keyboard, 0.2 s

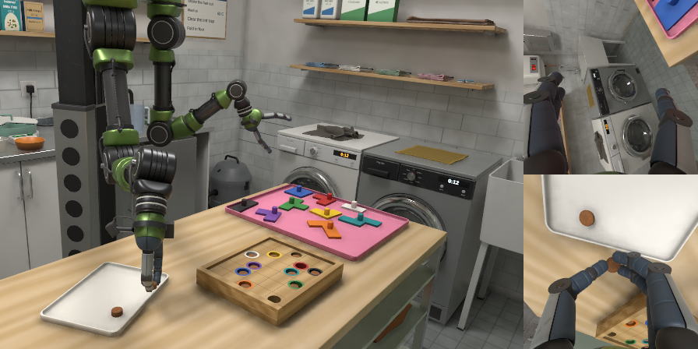R -193 488 803, 0 100 -1, -11 1 99, 8, tips 0 -12 142, 12 11 144, -12 16 146. L 88 353 1720, 90 44 3, -44 90 -1, 126, tips 0 75 145, 12 -74 147, -12 -74 147. Base. Camera 548, 2 29 96, 100 -7 0

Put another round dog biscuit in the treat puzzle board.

R> d62 r2 w1 q1 x8 thumb 0 -1 1 index 0 1 1 middle 0 1 1
